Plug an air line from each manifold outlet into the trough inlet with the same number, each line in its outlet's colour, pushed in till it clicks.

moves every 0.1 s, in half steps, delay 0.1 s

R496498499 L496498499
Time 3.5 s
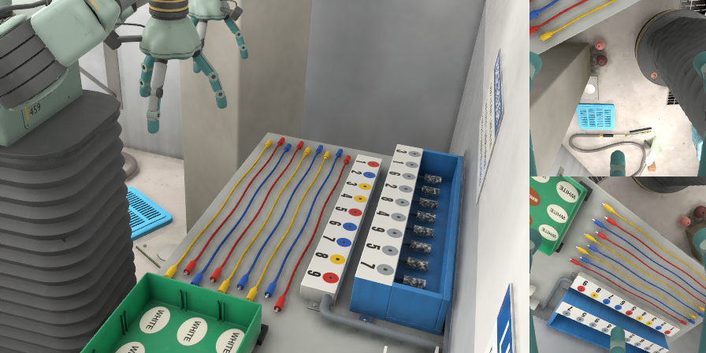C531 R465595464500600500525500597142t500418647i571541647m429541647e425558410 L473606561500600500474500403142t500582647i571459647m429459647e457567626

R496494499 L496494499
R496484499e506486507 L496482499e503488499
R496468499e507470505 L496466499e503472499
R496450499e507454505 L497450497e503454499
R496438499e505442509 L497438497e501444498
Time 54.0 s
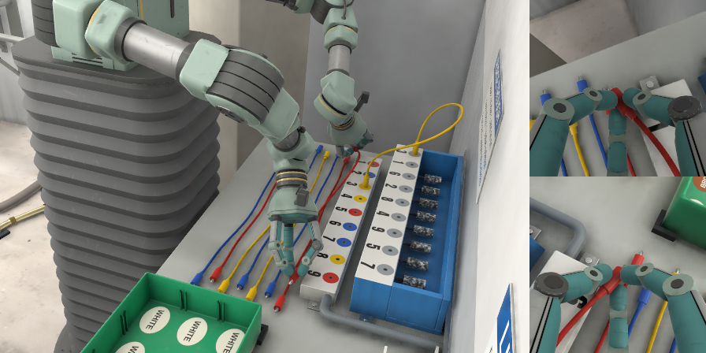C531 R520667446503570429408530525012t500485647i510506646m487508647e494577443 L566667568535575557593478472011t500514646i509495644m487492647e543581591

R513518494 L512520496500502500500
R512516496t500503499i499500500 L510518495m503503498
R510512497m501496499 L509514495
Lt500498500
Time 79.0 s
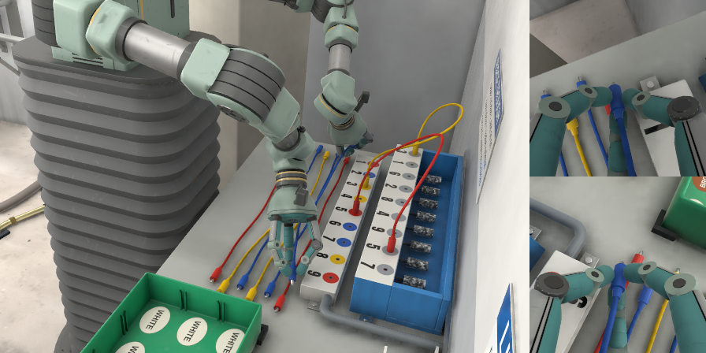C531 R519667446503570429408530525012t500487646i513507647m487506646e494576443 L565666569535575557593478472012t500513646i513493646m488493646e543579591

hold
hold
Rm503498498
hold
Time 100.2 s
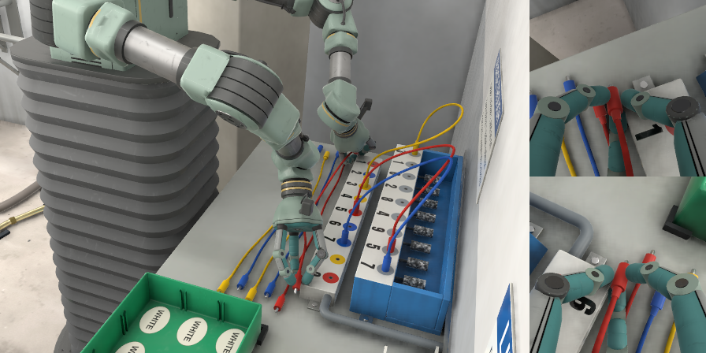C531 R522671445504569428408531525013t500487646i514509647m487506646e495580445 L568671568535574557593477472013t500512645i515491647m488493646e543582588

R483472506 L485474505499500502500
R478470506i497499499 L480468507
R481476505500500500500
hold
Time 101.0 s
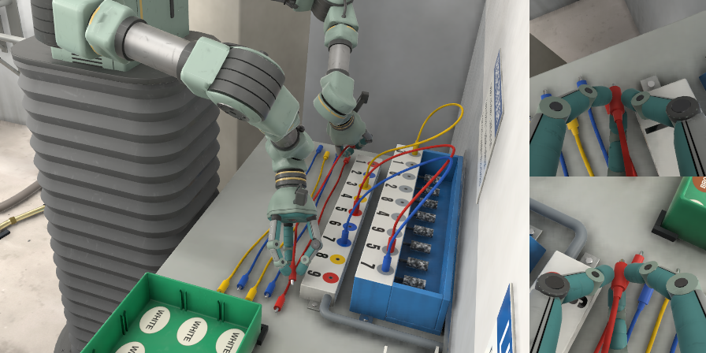C531 R519667446504570428408531525013t500487646i514508646m487506646e495576443 L565666568535575557593478472012t500513646i513493647m487494646e544578590

hold
hold
hold
R498476499509502510500m502499499 L498474499497500512500
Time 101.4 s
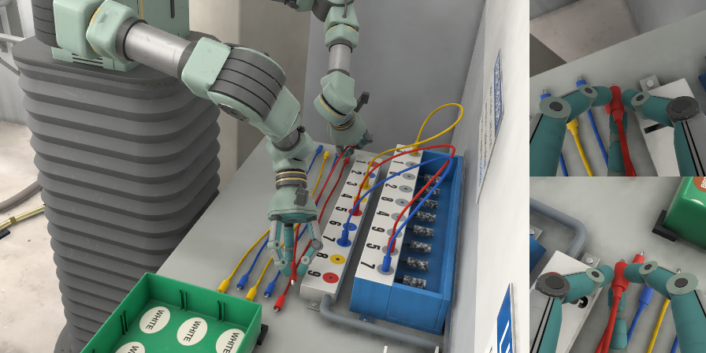C531 R519667446504570428408531525013t500487646i514508646m487506646e495576443 L565666568535575557593478472012t500513646i513493647m487494646e544578590

R501452496521506523500 L498450495497502525500
R507414492536510540500 L499414491496502543500
R508390490547512551500e471426448 L499392487494502558500
R511376487554516553500 L503376482492498564500
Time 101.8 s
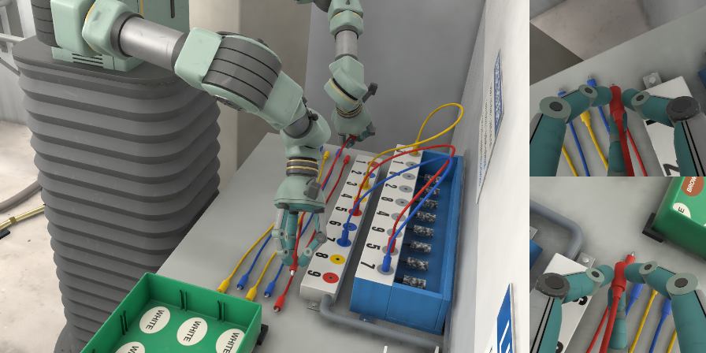C531 R520656445486580441406508533013t500487646i514508646m487506646e491566436 L565655567519581555596497471012t500513646i513493647m487494646e544568593

R514374486555522547500 L507374477487492560500
R527380481547534523500 L515380467478474539500
R537386476537550499500 L526388456472456517500
R547392469527564481500 L536394447467438498500
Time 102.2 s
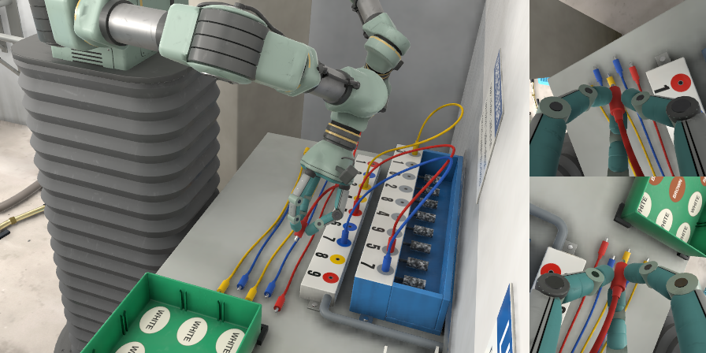C531 R524635443463588471414480547013t500487646i513508646m487506646e487555431 L567635562490588546596520482012t500513646i513493647m487494646e544556594

R547398467520570471500 L540398441466430489500
R546412471515566467500 L537410427468432483500
R541426477511556466500 L532424412471438482500
R534450490509540467500 L522450388474450479500e503512449
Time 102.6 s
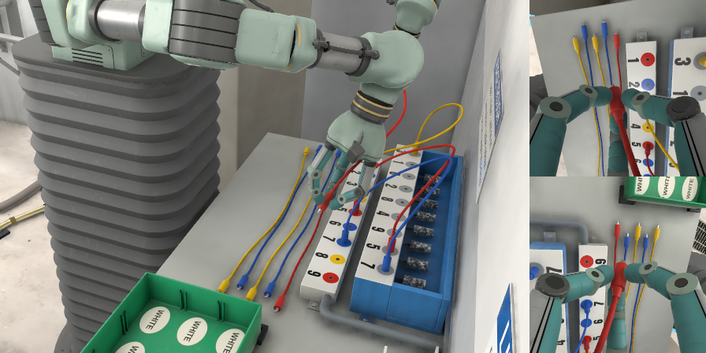C531 R533620438473596494435487575013t500487646i513508646m487506646e480550425 L573620549484596522598512518012t500513646i513493647m487494646e544552594

R529468498505528470500i499499500 L515468368477458476500
R525482508503518471500t500501499 L509482355482466476500
R522486509503514471500 L507486350482468474500
R519490512503512471500 L505490351482468474500
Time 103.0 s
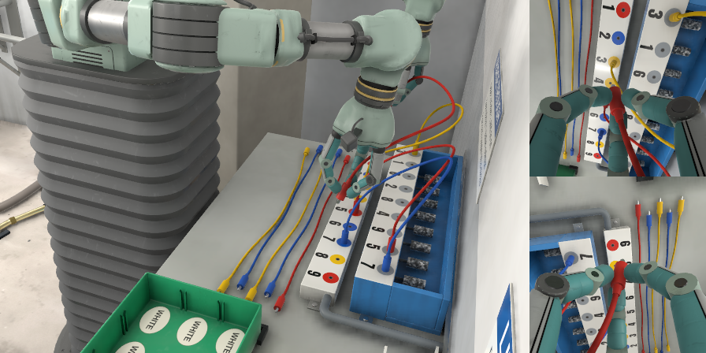C531 R539616439490600499445496584013t500487646i513508647m487506646e476551420 L577615525494600507592503539012t500513646i513493647m487494646e544554581

R515494512503512471500 L498494351482470474500
R502504516501508470500 L489502354482472474500
R492514520500504472500 L477514356482474474500
R482526523500502472500m501499500 L469524359484474474500
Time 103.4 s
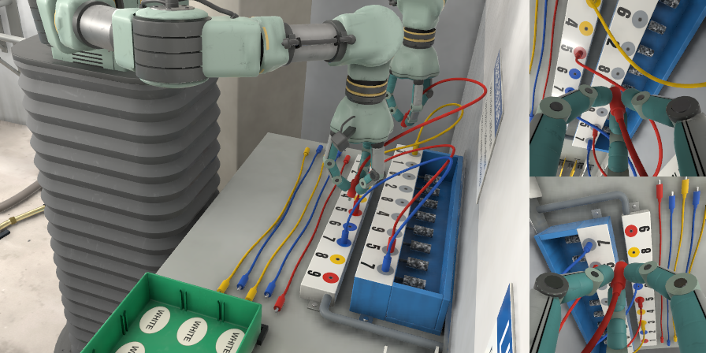C531 R541616441508600500450504586012t500487646i513508647m487506645e470554415 L576616498509600498584494555012t500513646i513493647m487494646e541558564

R479530526500500472500 L465528359484474474500
R479536526499500474500 L465534366486476475500
R482544525501500477500 L467538377485478477500
R486572520500500483500 L474550413489484483500
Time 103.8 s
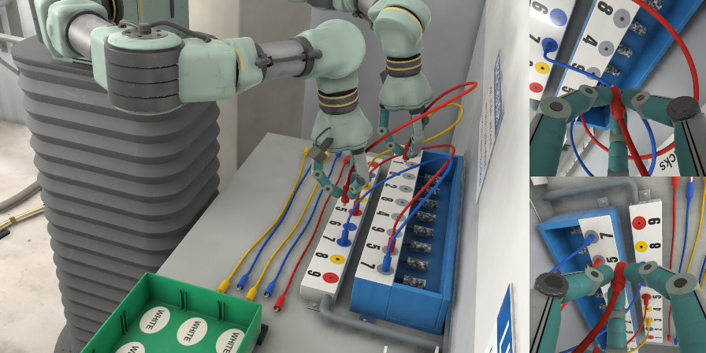C531 R538623445523597500451512586012t500487646i513508647m487506646e463561410 L571622474524597492573488567012t500513646i513493647m488494646e533563546

R490598515 L484560448
R493622512500500496500 L490570481
R496630511i497498499m502501500 L493576495499500497500
R496626509 L495578502
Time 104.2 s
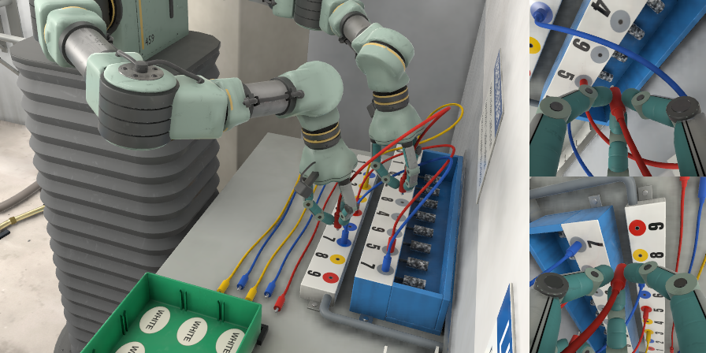C531 R537642447527596500452513587012t500487646i513508647m488506646e462573409 L569634467528596491570486570012t500513646i513493647m488494646e529571539

R497612507t500501500 L493576502
R497584503 L495562502498500499500
R497556503 L495546502
R497528503m502499499 L496526505
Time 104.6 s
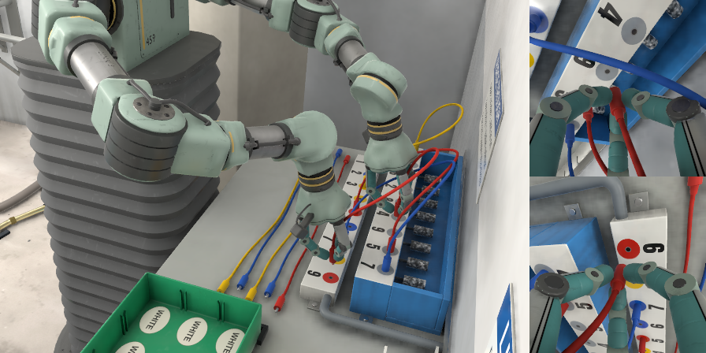C531 R537659447527596500452513587012t500487646i513507647m488507646e462583411 L569646466529595490570486570012t500513646i513493647m488494646e527579538

hold
L498500506
hold
hold
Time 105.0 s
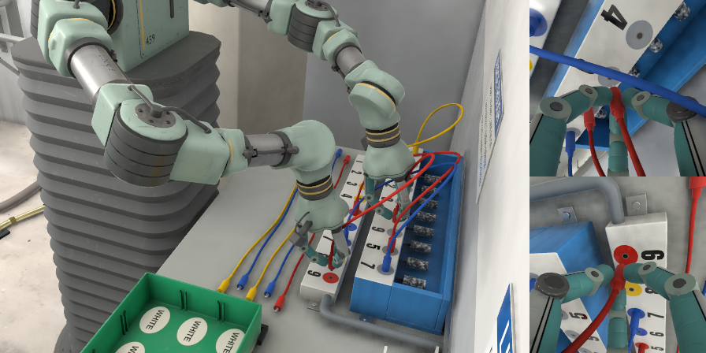C531 R537661447527596500452513587012t500487646i513507647m488506646e462584412 L569647466529595490570486570012t500513646i513493647m488494646e527580538

hold
hold
L498496506
R499496504 L496494509
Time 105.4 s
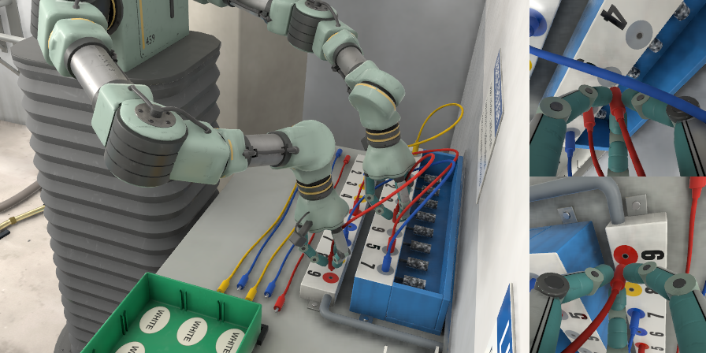C531 R537661447527596500452513587012t500487646i513507647m488506646e462584412 L569647466529595490570486570012t500513646i513493647m488494646e527580538

hold
hold
hold
hold
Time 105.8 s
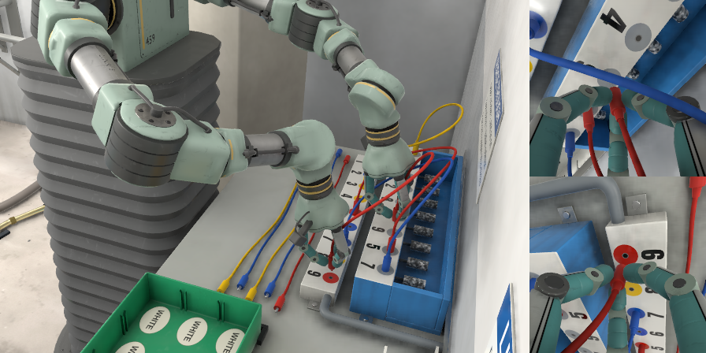C531 R537660447527596500452513587012t500487646i513507647m488506646e463584412 L569647467529595490570486570012t500513646i513493647m488494646e528580539

hold
R497500501497500501500 L497502501497500501500
R497504501497500503500 L499508502495500502500
R500510500496500505500 L499516502494500504500
R500514500496500505500 L499520504495500502500
R499516502 L499520504
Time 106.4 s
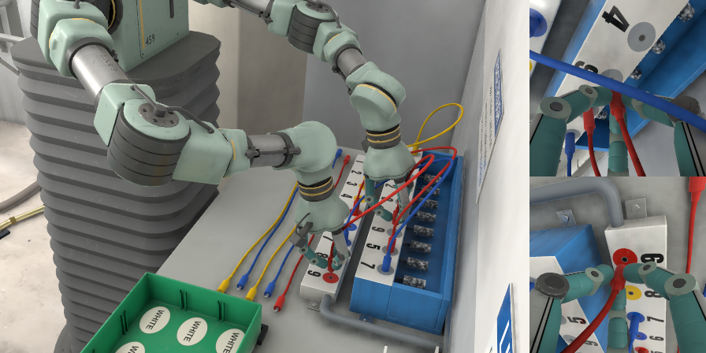C531 R537662447525597498451514586012t500487646i513507647m488506646e464585413 L569650467527596487570489570012t500513646i513493647m488494646e527582540

R499514502 L497516503497500501500
R499508502500500506500 L499508504497500503500
R501504503500500515500 L497504503496500505500
R502500505502500527500 L500500506493500508500
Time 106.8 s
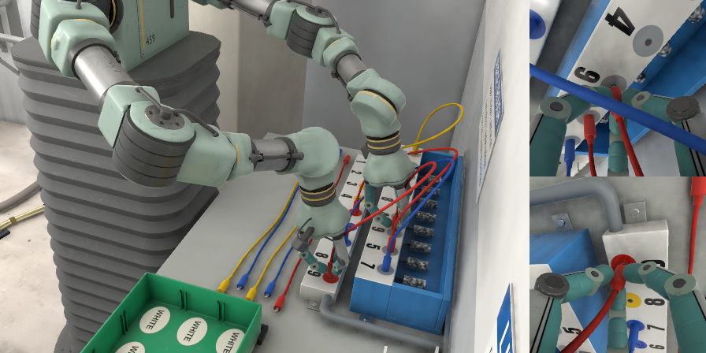C531 R537665447521598498451513586012t500487646i513507647m488506646e466585414 L569652466526596486570492571012t500513646i513493647m488493646e527584540

R506500507502500533500 L501498509491500512500
R507498505503500531500 L503498510491500512500
R505498504502500527500 L502498507493500508500
R501496503
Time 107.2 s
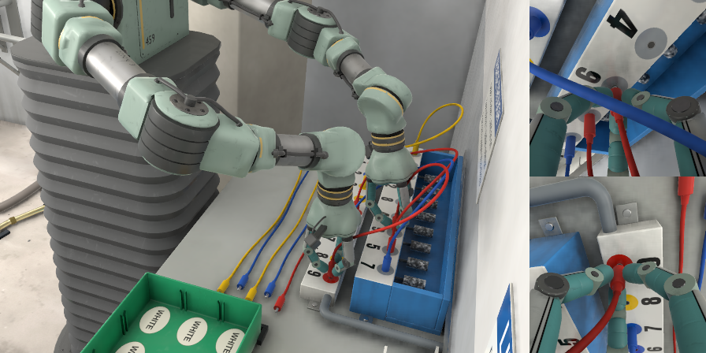C531 R537665447504600500450502586011t500487646i512507647m488506646e474583420 L569653467520596481571499571012t500513646i512493647m488493646e528585542

L495496502497500501500
R497496503499500502500
hold
hold
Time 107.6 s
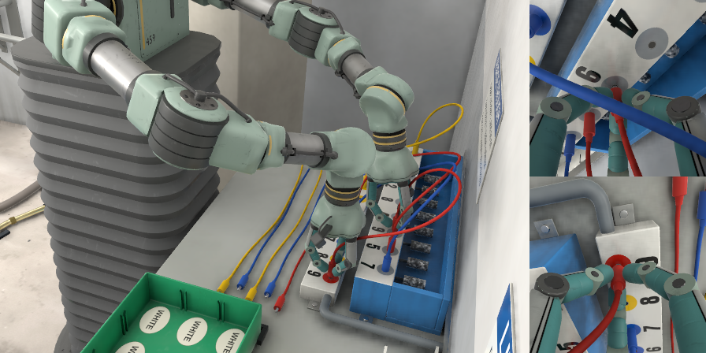C531 R537665447500600500450500586011t500487646i512507647m488506646e475583421 L569653467519596481571500571012t500513646i512493647m488493646e529585542

hold
hold
hold
Rt500505498i493496496m506497497 Lt500496498i493503496m506503497
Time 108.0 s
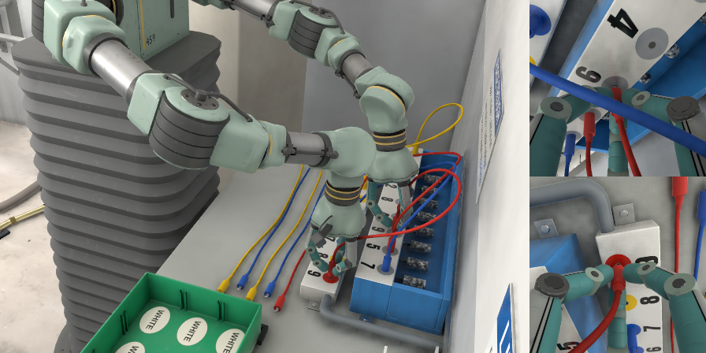C531 R537665447500600500450500586011t500487646i512507647m488506646e476583421 L569653467519596480571500571012t500513646i512493647m488493646e529585542

R497498503t500510495i487493492m512493493 L498498506t500490495i487507492m513507492
Rt500515492i480489487m519490488 Lt500485492i480511487m520511487
R497498503t500515492m519490488 Lt500485492
L496498505
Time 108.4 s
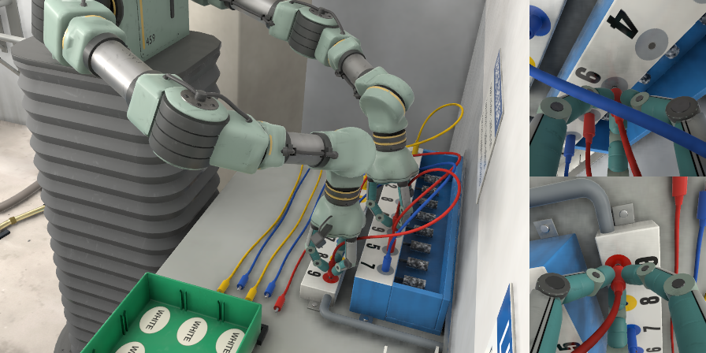C531 R537665447500600500450500586008t500488645i511506646m489505645e475583421 L569653467519596481571500571009t500512645i511494646m489494645e529585543

R497500503
R497502503 L496502505
R497508503 L498508506
R497516503t500515491i480488486m519489487 L498516506
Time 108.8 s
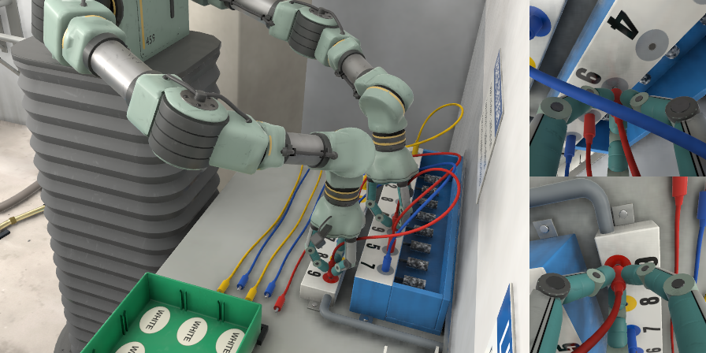C531 R537665447500600500450500586008t500488645i511506646m489505645e475583421 L569653467519596480571500571008t500511645i511494645m489494645e529585543

R497526503t500518490i477487484m522488485 L496526505t500484491i478512485m521511486
R497532503t500519488i475486481m524487482 L496534505498500499500t500482489i476514482m523513483
R497538503t500520488i474485480m525486481 L498540506t500480488i474515480m526514481
R497542501 L499544504
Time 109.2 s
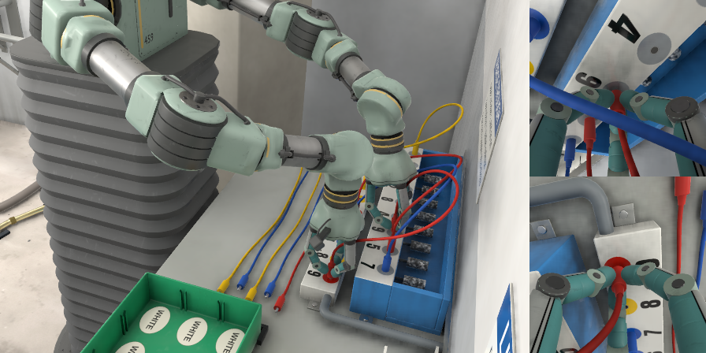C531 R537667448501600500450501586007t500489645i511506645m490505644e476585422 L569655467521596479571500571007t500511644i510493644m489495644e528587543

R497540501 L499542504
R495530502 L499534502i477515483
R495520502 L499522502
R495510502 L499508502503500503500
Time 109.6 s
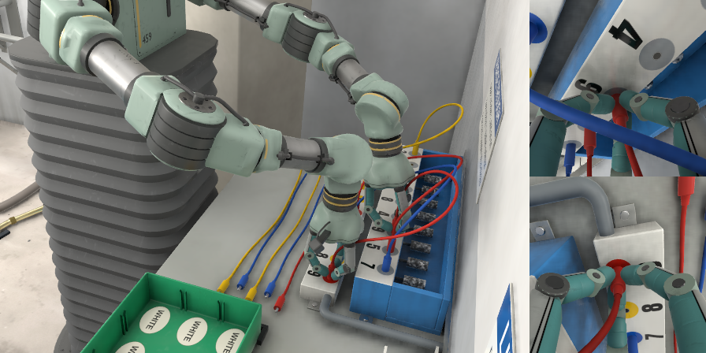C531 R537668447501600500450501586007t500489645i511506644m490505644e476586423 L569656467520596479571501571008t500510644i506492642m485498645e527588542

R495500502 L499496502503500503500
R495494502 L499490502
R495494502 L497490503
hold
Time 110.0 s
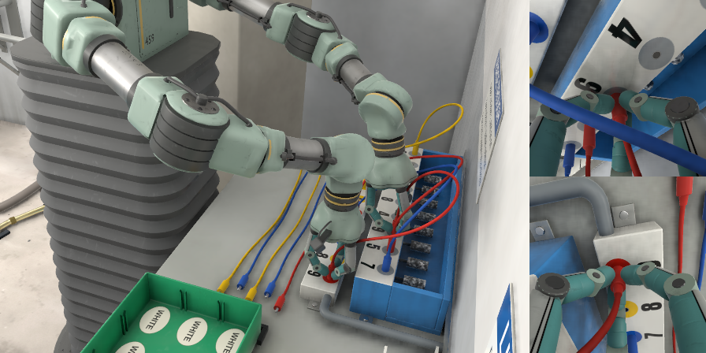C531 R537668447500600500450500586007t500488645i511506645m490505644e476585422 L569656467518596481571501571008t500510644i506491643m486498646e528587542

hold
Rt500519489i476487483m523488484
Rt500515492i480489488m519490488
Rt500514493i482490489m517491490 Lt500483490i481515486m527511482
Rt500506496i490495494m509496495 Lt500492495i491509493m517506490
Rt500497500i502501500m498503500 Lt500504500i504501501m503498498
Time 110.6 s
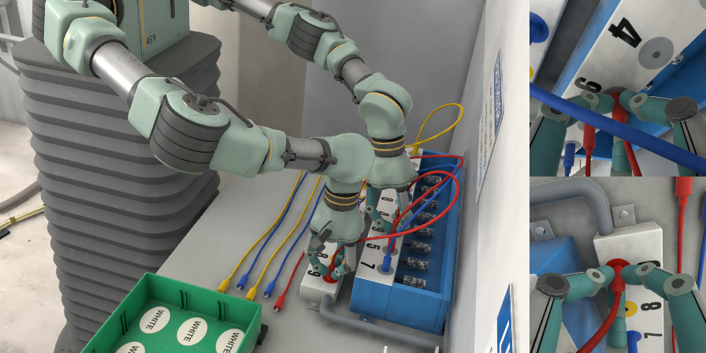C531 R537668447500600500449500586008t500487646i511506645m489505645e475585421 L569656467519596481571501571008t500511645i506491643m485498646e528587543

Rt500493501i506504502m494505502 Lt500509502i510498503m496494501
Rt500492501i507505502m493506502 Lt500509502i511498503m496493501
Rm494505502 Lt500507502i510498503m496493501
Rt500498500i503502500m498502500 L498498506t500502500i504499501m499496500
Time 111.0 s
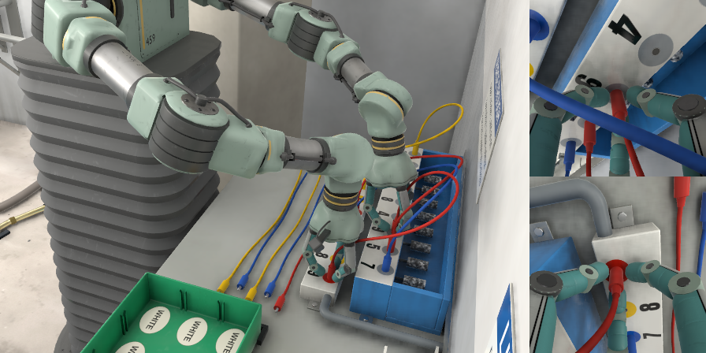C531 R537668447500600500450500586024t500479647i517510647m483510647e475585421 L569655467519596480571500571024t500520647i517490646m482491647e528586543

Ri501500500
R499496502t500501500m501499500 Lt500499500i499500500m501500500
R499494502 L497494503
R499482502i499500500 L497484503
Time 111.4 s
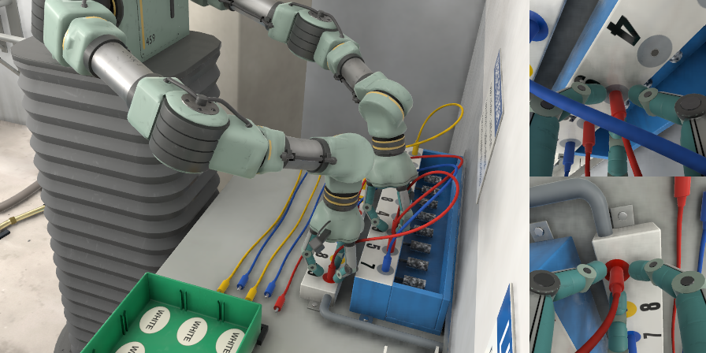C531 R537668447500600500450500586025t500480646i518510647m483510647e475585421 L569655467519596480571501571025t500520647i518490647m482490646e528586542

R499462504 L496462505
R499434504e505458493 L496436505
R497406503 L495410507
R497378503 L496386505e515442506
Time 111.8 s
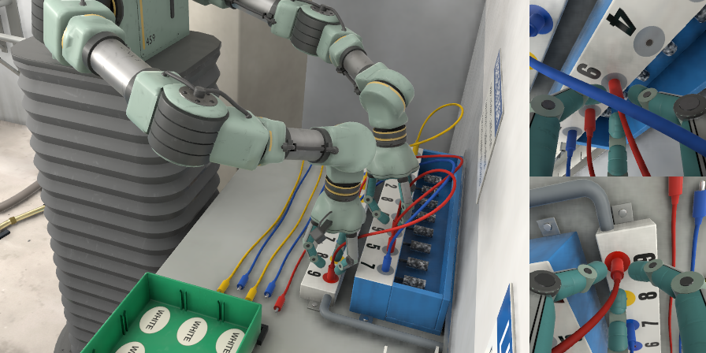C531 R537659447500600500450500586024t500480646i517510647m483510647e475578420 L569647467519596480571501571024t500520647i518490647m483490647e531581544

R494354504 L496368505
R491340505 L491358507
R482336508 L483356515
R466354510499498502500 L467370534502504501500
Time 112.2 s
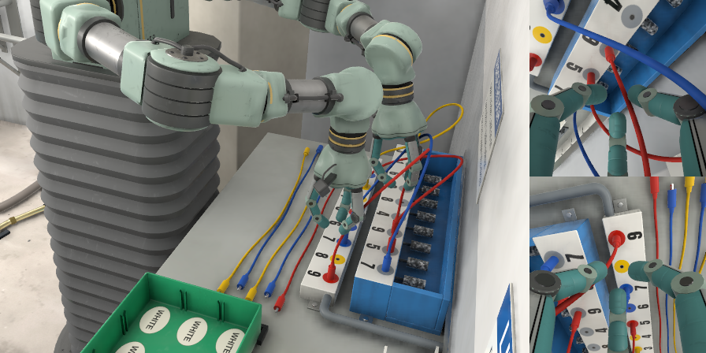C531 R536633448501600500450501586024t500480647i517510647m483510647e473563417 L568624468519596480571501571024t500519647i518490647m483490646e534568547

R444390517499492504500 L445398564506510502500
R431434518495482507500 L424434595513522505500
R431476516493470512500 L413468618519538505500t500504500
R437504514490462515500 L407488633528550507500t500507501
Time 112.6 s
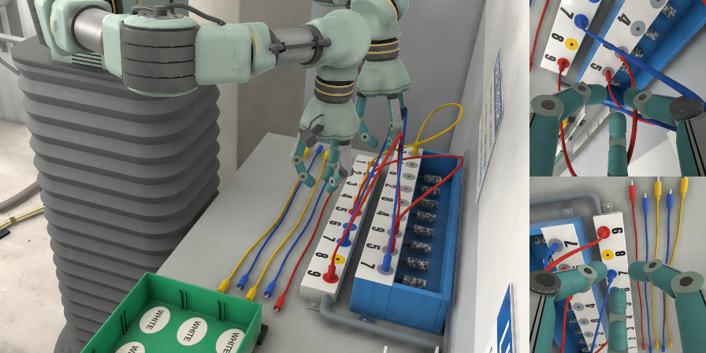C531 R526619449498600498442501582024t500480647i517510647m483510647e468553414 L556614479513598483579500562020t500513645i518490647m483490646e540560560

R441518513489458517500 L404498645529556507500t500510502
R443522514487454516500 L408502653532556506500t500512503
R442528512487454516500 L408530647532558511500t500502501
R443540503489454517500 L431548638532560511500t500498500
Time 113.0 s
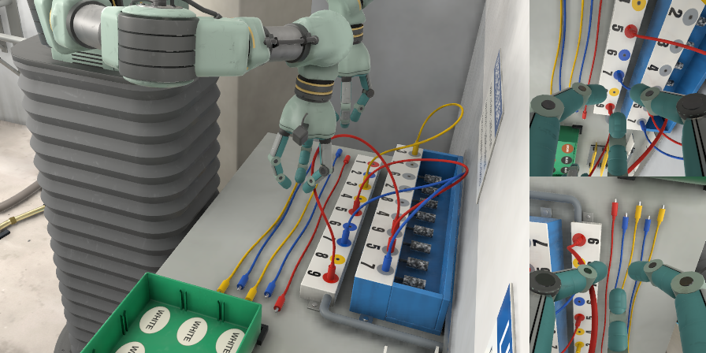C531 R516623451490599489423499564024t500480647i517510647m483510647e468551414 L540615504506600497595495532026t500523647i518490647m483490646e543556576

R443550497489454517500 L457564638534560511500
R442558499488454519500 L479574642534560511500
R439560502489454517500 L489578648534560513500
R438558506489454517500 L492576652532560512500
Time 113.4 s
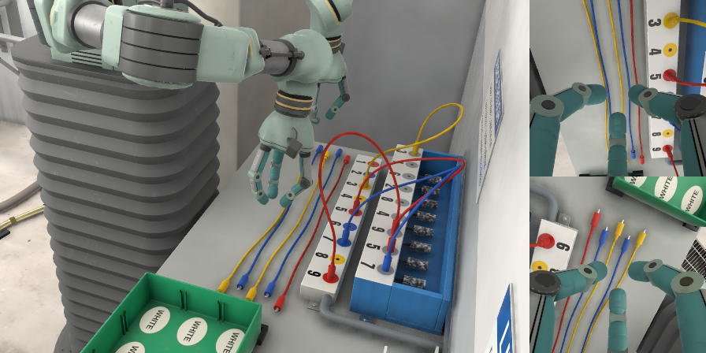C531 R506633450484596478409494540024t500480647i517510647m483510647e470553415 L535627528502599515600498496025t500520647i518490647m483490646e544557589

R437558507489454517500 L491576653530560512500
R437558507487454516500 L492576652531560510500
R438560506487454516500 L490576651531560510500
R438560504487454516500 L492578647531558510500
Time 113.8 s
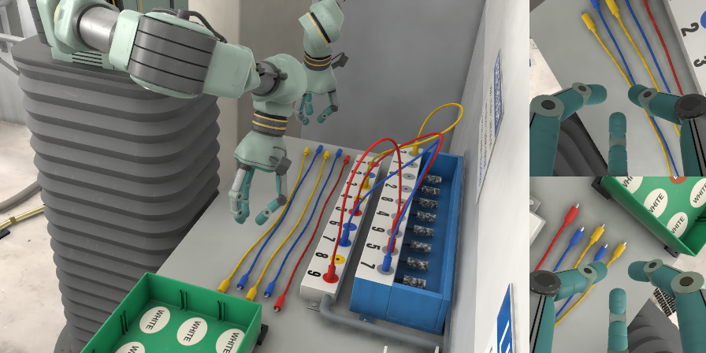C531 R495643451482593467402486515024t500480647i517510647m483510647e473557417 L534640555504595531592509462025t500520647i518490647m483490646e544559601

R439560502489456517500 L491578643531558510500
R442566499490462513500 L491582627526550510500
R450578495494472510500 L488586603519536507500
R461582491496484505500 L487586572511520504500
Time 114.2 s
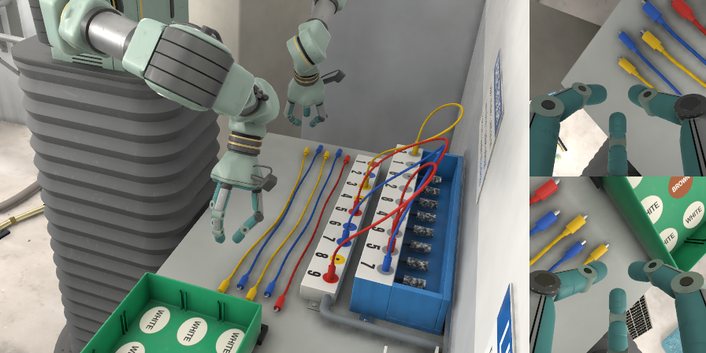C531 R486655450483589457403478493024t500480647i517510647m483510647e477564420 L533654578510589544575522438025t500520647i518490647m483490646e543563609

R469574490 L490574543506510500500
R480552490500498500500 L493554523
R489528496 L494528509
hold
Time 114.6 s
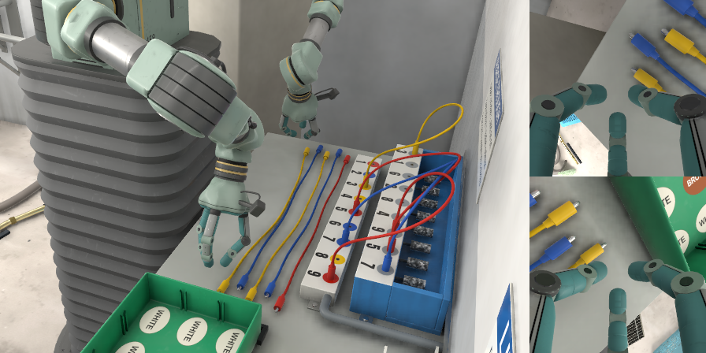C531 R482665449483588456403477490024t500480647i517510647m483510647e477572420 L531665584512588546573524435025t500520647i518490647m483490646e542570610

hold
hold
hold
hold
